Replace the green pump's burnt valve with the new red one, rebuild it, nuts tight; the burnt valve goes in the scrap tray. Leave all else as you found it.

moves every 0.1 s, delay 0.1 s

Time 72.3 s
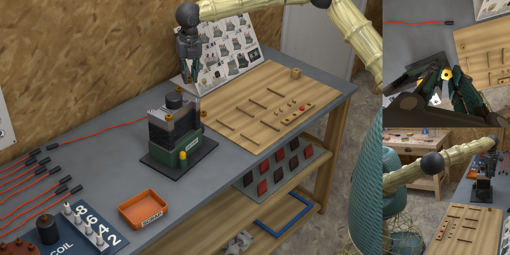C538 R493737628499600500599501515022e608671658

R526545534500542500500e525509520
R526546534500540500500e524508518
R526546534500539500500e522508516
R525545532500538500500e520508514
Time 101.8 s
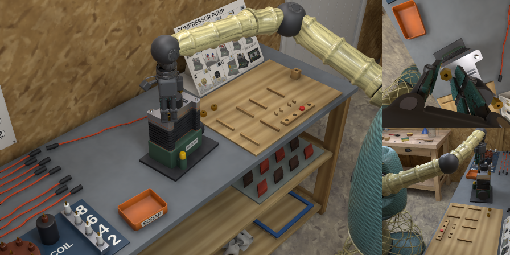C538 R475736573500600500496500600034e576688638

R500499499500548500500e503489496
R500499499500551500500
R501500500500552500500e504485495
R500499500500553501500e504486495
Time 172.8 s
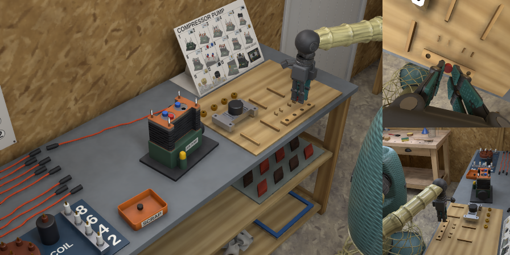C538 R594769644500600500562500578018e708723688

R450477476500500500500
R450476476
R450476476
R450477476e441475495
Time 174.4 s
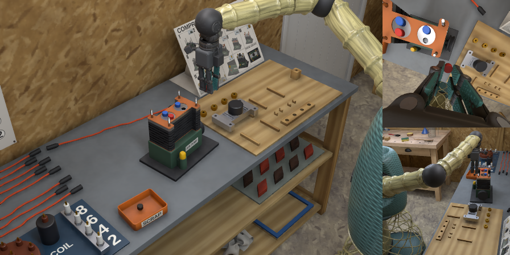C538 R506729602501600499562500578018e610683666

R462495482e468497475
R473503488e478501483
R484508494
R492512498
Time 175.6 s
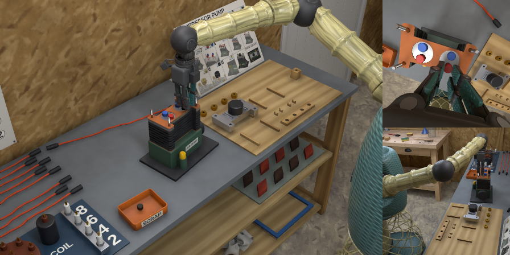C538 R489741595500600500562500578018e593687655

hold
hold
R500502500
R500504500
R500505500
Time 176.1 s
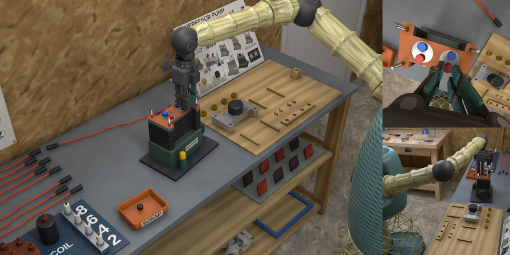C538 R489741595500600500562500578018e593687656

R500505500
hold
hold
hold
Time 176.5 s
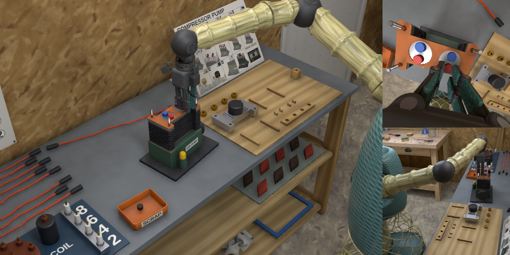C538 R489743595500600500562500578018e593688656

R500503499
R500506499
R500505500
hold
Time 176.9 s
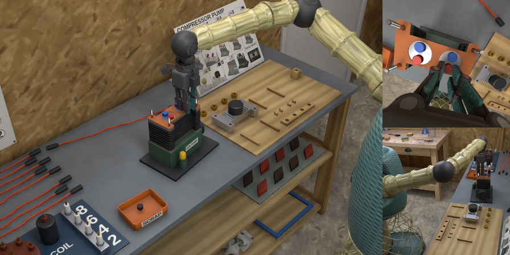C538 R489744594500600500562500578018e593688656

hold
R500503500500500500510
hold
hold
R500500500
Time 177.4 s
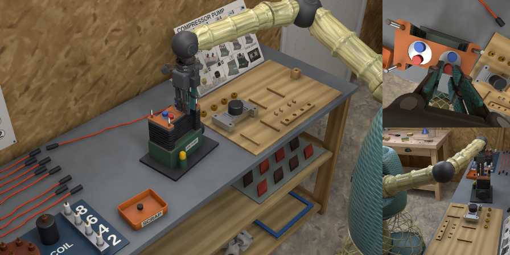C538 R489745595500600500562500578028e593688656

R500493500e500501500
R500482500
R502474501500501500500
R504472503500502500500
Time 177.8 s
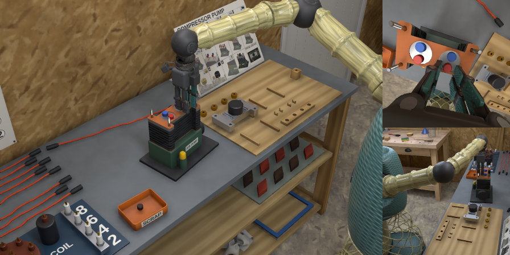C538 R489741595500600500562500578028e593688656

R510479509500508500540e511491505
R518488518500516500540e520494513
R528496528500524500540e530495520
R536501534500530500530e539495525
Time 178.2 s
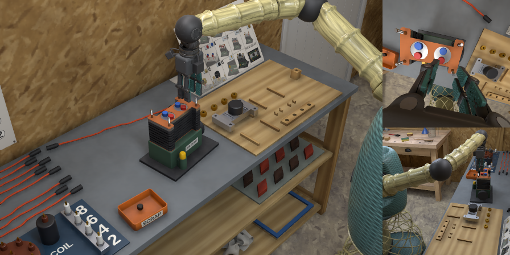C538 R493732599500600500572500570054e599683658

R538508537500535500500e544498527
R538518537500538499500e544503526
R536528536500539499500e541506524
R534534533500539499500e539509522
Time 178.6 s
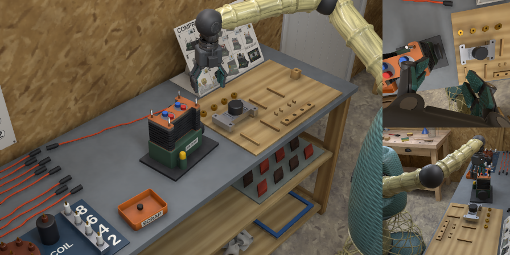C538 R510736615499600500597501525084e617683670

R532537531500538499500e536511520
R531539530500537500500e534513518
R530539528500535500500e533514517
R529538527500534500500e531514514
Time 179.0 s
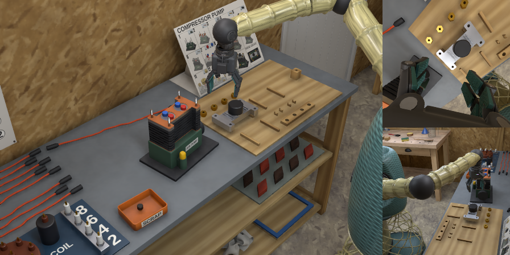C538 R524752629500600500594500467084e634687679

R523532522500528499500e525512511
R515524515500519499500e517510508
R508515508500510500500
R503506502501504500500
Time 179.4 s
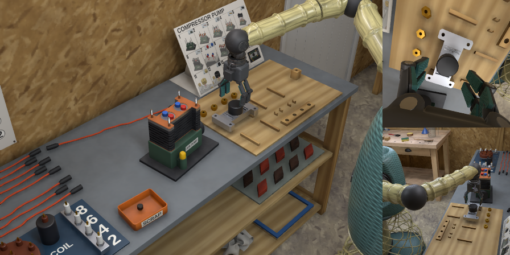C538 R534767639500600499573500431084e645693684

hold
R500499499
hold
R500505500
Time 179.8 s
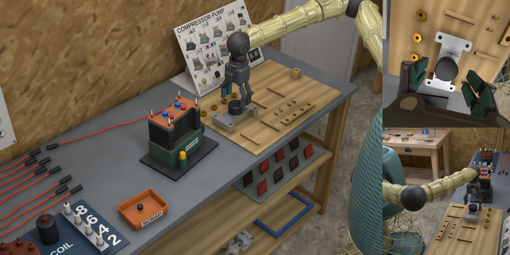C538 R535768640500600500570500429084e646693684

R500515499500499500500
R500523499
R500526500e496512503
R500525500e496513503
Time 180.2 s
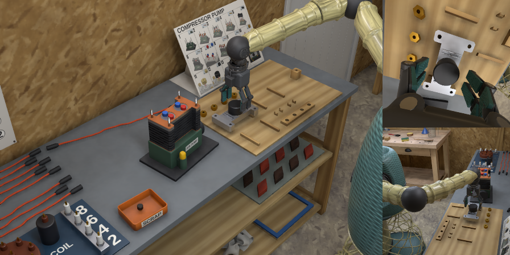C538 R535774640500600500571500429084e645695685

R500523499
R500516499
R500508499
R500502500500500500460
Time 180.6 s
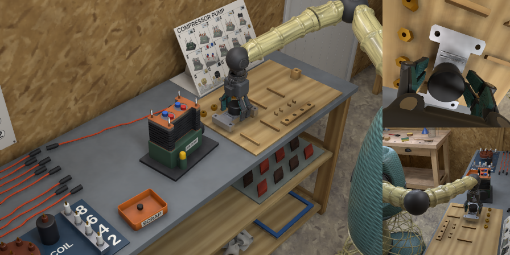C538 R535784640500600500571500429084e643699685

R500500500500500500460
R500500500500500500460
R500500499500500500460
R500500499500500500490
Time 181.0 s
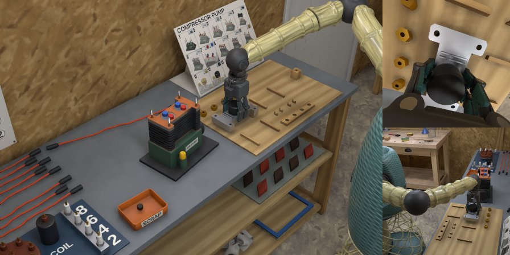C538 R535785640500600500571500429059e643699685

R500500499500500500490
R500500499500500500490
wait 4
R499487500
R499473499e505492499
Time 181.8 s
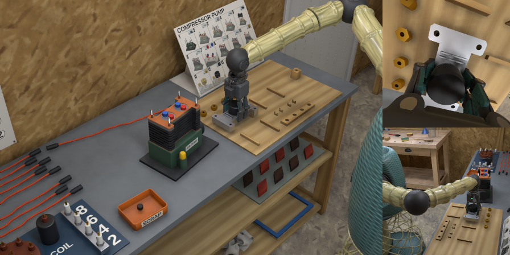C538 R535785640500600500571500429059e643699685

R496461496e503487497
R492454492500499500500e496482493
R484449486e487478489
R478446482500498500500e481475486
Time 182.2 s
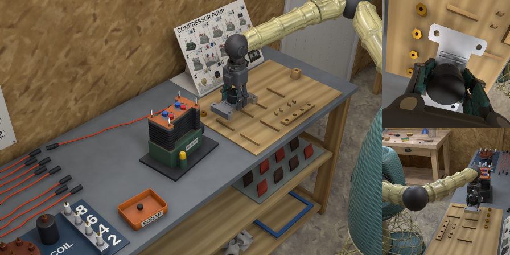C538 R532768638500600500571500430059e643694684

R476444480e478474484
R476443479501498500500e477474482
R474446478501498500500e475475480
R471449476500498500500e472476478
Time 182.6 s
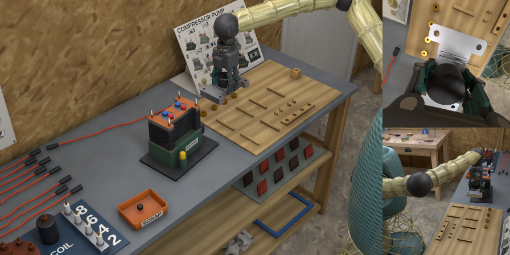C538 R522744629500600500573500432059e634683677

R466457471500497500500e467478475
R462465467500497501500e461482472
R457476463500498501500e457487469
R454485461500498501500e453491466
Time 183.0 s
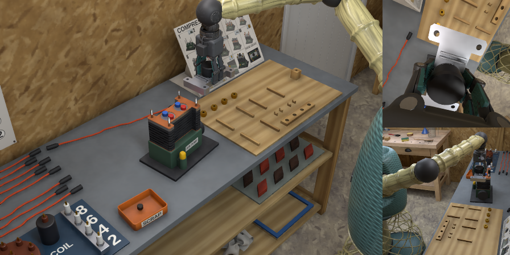C538 R506727616500600500576499435059e619674666

R453494460e452495465
R454499461501498501500e454499465
R460501465e460502468
R468502472500498501500
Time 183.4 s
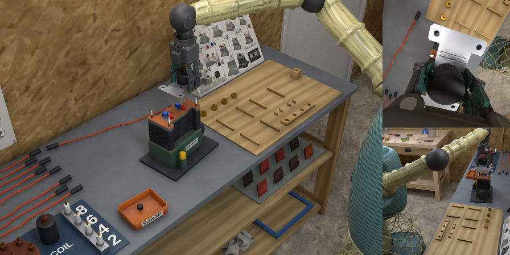C538 R486725599501600500578499437059e598672651

R480506483
R490511492
R497514498
R500514500
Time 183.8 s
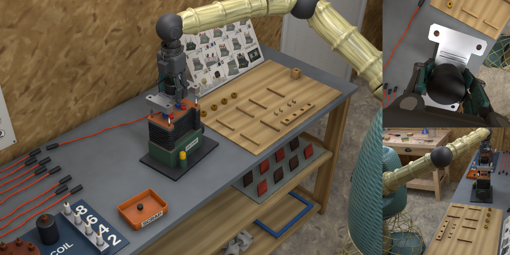C538 R478729592500600500579500438059e588673642

R501508500
hold
R501498500
hold
hold
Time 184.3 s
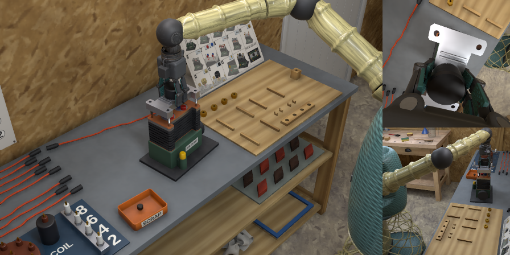C538 R478733592500600500579500438059e588675643

hold
R501498500
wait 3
R501501499
R501504499501500500500
